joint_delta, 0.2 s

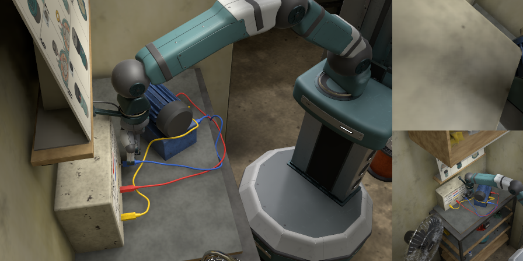R joints 14 43 64 70 114, 694 -135 41, 41 46 -79, -47 -63 -61, 1, tips 16 36 106, 18 57 110, 6 45 63. Torso joints 480. Base. Camera 948 383 781, -44 -50 -74, -75 66 0

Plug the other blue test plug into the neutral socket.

R501508487508499499t506527481i507473476m500500500 B500500500
